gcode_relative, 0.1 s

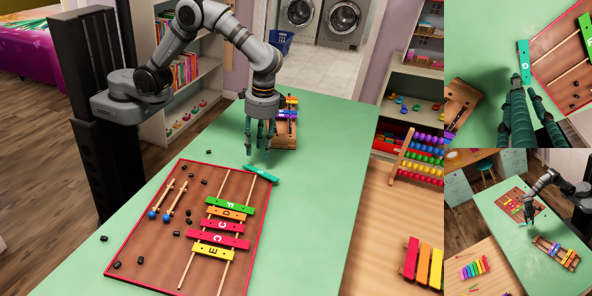R 609 -33 69, 1 0 -100, 27 -96 0, 46. Base. Camera 876 -828 665, -36 73 -58, 89 46 2

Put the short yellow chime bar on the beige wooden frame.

G91 G1 X3.6 Y-22.9 Z-1.8 A0.2 B0.1 C-0.3 S46.5
